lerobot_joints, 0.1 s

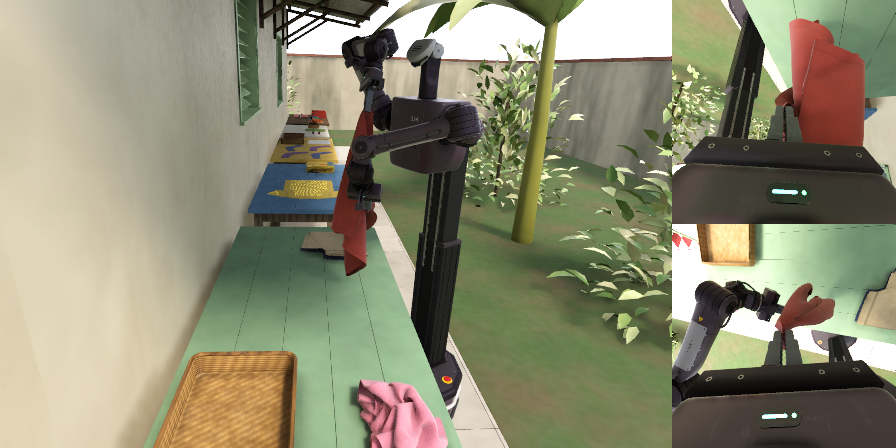R joints 159 23 -99 110 -65 48 -148, 361 28 1496, 28 24 -93, -29 -90 -33, 4. L joints 106 41 -118 97 -65 52 8, 400 119 1174, -51 -44 -74, 65 -76 0, 2. Torso joints 936. Base. Camera 1248 1240 1625, -51 -79 -35, -85 53 3
{"right_j1.pos": 158.6, "right_j2.pos": 23.3, "right_j3.pos": -98.8, "right_j4.pos": 109.5, "right_j5.pos": -65.1, "right_j6.pos": 47.7, "right_j7.pos": -148.3, "right_grip.pos": 4, "left_j1.pos": 105.6, "left_j2.pos": 40.9, "left_j3.pos": -118.0, "left_j4.pos": 96.8, "left_j5.pos": -65.4, "left_j6.pos": 51.6, "left_j7.pos": 8.1, "left_grip.pos": 2, "t1.pos": 935.7, "forward.pos": 0.0, "left.pos": 0.0, "turn_left.pos": 0.0}

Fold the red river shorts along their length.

{"right_j1.pos": 158.7, "right_j2.pos": 23.3, "right_j3.pos": -98.7, "right_j4.pos": 109.6, "right_j5.pos": -65.1, "right_j6.pos": 47.7, "right_j7.pos": -148.4, "right_grip.pos": 0, "left_j1.pos": 108.7, "left_j2.pos": 39.8, "left_j3.pos": -120.4, "left_j4.pos": 95.6, "left_j5.pos": -66.1, "left_j6.pos": 51.7, "left_j7.pos": 7.1, "left_grip.pos": 3, "t1.pos": 936.2, "forward.pos": 0.0, "left.pos": 0.0, "turn_left.pos": 0.0}
